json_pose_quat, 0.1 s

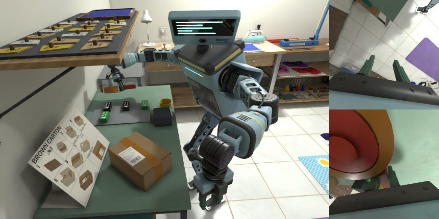R 438 -535 99, -19 42 -89, -53 -81 -27, 22. L 522 632 202, 0 0 -100, -100 2 0, 52. Base. Camera 833 955 802, -38 -77 -51, -88 47 -4
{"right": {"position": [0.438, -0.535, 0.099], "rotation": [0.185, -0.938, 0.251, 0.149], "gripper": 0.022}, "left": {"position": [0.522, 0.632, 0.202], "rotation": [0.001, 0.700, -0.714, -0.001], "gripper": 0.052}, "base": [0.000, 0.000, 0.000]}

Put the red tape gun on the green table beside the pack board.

{"right": {"position": [0.440, -0.579, 0.075], "rotation": [0.056, -0.961, 0.237, 0.133], "gripper": 0.000}, "left": {"position": [0.522, 0.633, 0.202], "rotation": [0.002, 0.700, -0.714, 0.000]}}
